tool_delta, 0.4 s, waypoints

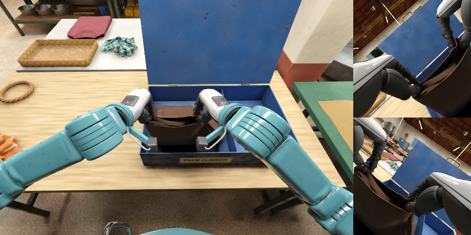R 62 385 310, -23 93 30, -16 -34 93, 0, tips 15 38 125, 22 50 126, 6 51 126. L -79 384 312, 12 94 33, -14 34 -93, 0, tips 16 -36 124, 22 -49 125, 3 -47 122. Base. Head 0 52. Camera 674, 0 79 61, 100 0 0

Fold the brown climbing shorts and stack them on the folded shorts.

R499478515500499501500t507545475i496471483m499486491 L498523516500499500500t505458477i496529483m503508496 B500500500
